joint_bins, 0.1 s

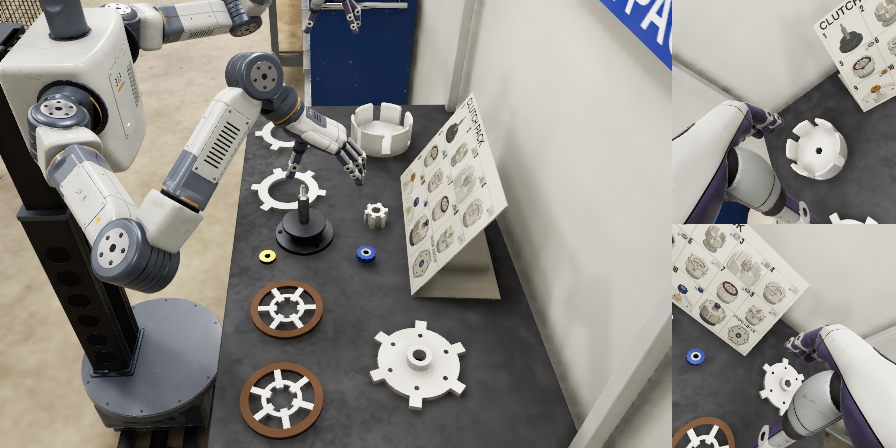R joints 75 58 -40 110 -113 100 -142, 540 -307 337, 0 -1 -100, 100 0 0, 96, tips 15 -12 123, 21 106 124, 4 106 125, -13 107 122, -28 104 102. L joints 77 38 -36 102 55 -111 39, 578 242 361, 0 -1 -100, -100 0 0, 96, tips 15 12 123, 21 -106 124, 4 -106 125, -13 -107 122, -28 -104 102. Torso joints 730. Base. Camera 514 -1101 939, 4 74 -67, 100 -5 1

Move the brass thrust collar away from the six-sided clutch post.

130 126 127 129 127 130 130 255 128 128 128 128 128 128 128 128 128 128 128 128 128 128 128 127 130 130 129 129 129 127 255 128 128 128 128 128 128 128 128 128 128 128 128 128 128 128 128 127 109 132
